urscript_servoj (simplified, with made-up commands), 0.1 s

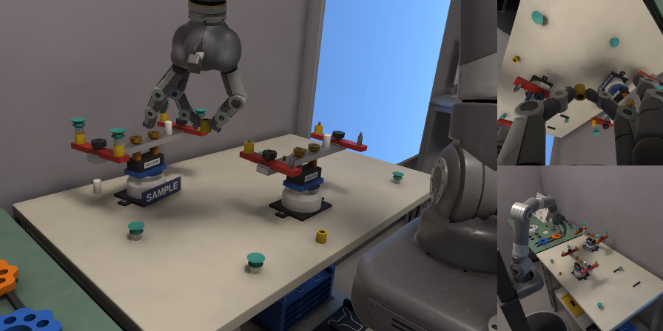R joints 55 13 94 108 -54 86 -13, 486 160 247, 19 -17 -97, 81 59 6, 14, tips 0 -20 175, 30 96 176, 0 18 177, -30 95 176. Torso joints 680. Base. Camera -74 634 428, 64 -68 -34, -71 -70 6
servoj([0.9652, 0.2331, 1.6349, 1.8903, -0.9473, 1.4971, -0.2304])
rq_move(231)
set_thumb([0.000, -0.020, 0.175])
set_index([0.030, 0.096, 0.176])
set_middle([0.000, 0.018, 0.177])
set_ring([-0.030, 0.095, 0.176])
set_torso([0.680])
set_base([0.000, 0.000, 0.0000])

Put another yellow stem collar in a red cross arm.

servoj([1.1113, 0.2791, 1.7945, 1.9256, -1.0018, 1.5407, -0.2124])
rq_move(255)
set_thumb([0.000, -0.009, 0.171])
set_middle([0.000, 0.003, 0.171])
set_ring([-0.030, 0.095, 0.175])
set_base([0.000, 0.000, 0.0002])
